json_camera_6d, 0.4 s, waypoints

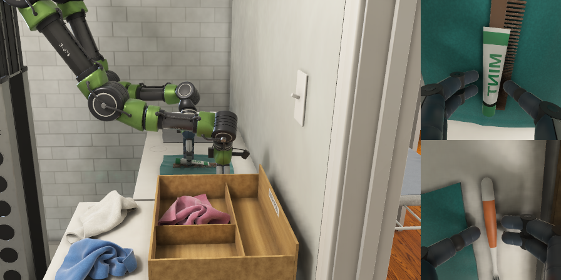R 37 151 1402, -1 95 32, 3 32 -95, 25, tips 0 -22 129, 12 21 131, -12 21 131. L -78 69 1567, -1 95 32, 7 32 -94, 35, tips 0 27 146, 12 -25 147, -12 -25 147. Base. Camera 602, 1 -95 -32
{"right": {"position": [0.037, 0.151, 1.402], "rotation": [0.999, 0.000, 0.036, 0.034, 0.319, -0.947], "gripper": 0.025, "thumb": [0.000, -0.022, 0.129], "index": [0.012, 0.021, 0.131], "middle": [-0.012, 0.021, 0.131]}, "left": {"position": [-0.078, 0.069, 1.567], "rotation": [0.998, -0.012, 0.069, 0.069, 0.323, -0.944], "gripper": 0.035, "thumb": [0.000, 0.027, 0.146], "index": [0.012, -0.025, 0.147], "middle": [-0.012, -0.025, 0.147]}, "base": [0.000, 0.000, 0.000]}

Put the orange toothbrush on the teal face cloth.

{"right": {"position": [0.037, 0.151, 1.402], "rotation": [0.999, 0.000, 0.036, 0.034, 0.319, -0.947], "gripper": 0.025, "thumb": [0.000, -0.022, 0.129], "index": [0.012, 0.021, 0.131], "middle": [-0.012, 0.021, 0.131]}, "left": {"position": [-0.087, 0.027, 1.568], "rotation": [0.998, -0.012, 0.069, 0.069, 0.323, -0.944], "gripper": 0.035, "thumb": [0.000, 0.027, 0.146], "index": [0.012, -0.025, 0.147], "middle": [-0.012, -0.026, 0.147]}, "base": [0.000, 0.000, 0.000]}
